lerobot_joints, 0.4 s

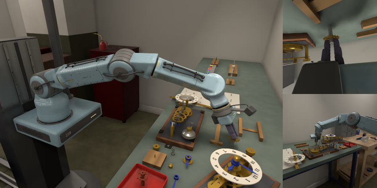R joints -3 68 21 43 -57 53 -153, 856 103 53, 52 -11 -85, 19 98 -1, 9. Torso joints 533. Base. Camera 781 -530 461, -39 83 -41, 91 42 0
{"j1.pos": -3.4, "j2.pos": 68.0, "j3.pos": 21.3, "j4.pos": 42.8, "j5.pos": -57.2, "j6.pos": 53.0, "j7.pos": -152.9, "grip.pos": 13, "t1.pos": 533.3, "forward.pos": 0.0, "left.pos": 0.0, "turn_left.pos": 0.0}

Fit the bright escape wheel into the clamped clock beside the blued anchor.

{"j1.pos": -3.5, "j2.pos": 66.9, "j3.pos": 21.6, "j4.pos": 41.7, "j5.pos": -56.7, "j6.pos": 55.4, "j7.pos": -155.1, "grip.pos": 0, "t1.pos": 533.4, "forward.pos": 0.0, "left.pos": 0.0, "turn_left.pos": 0.0}
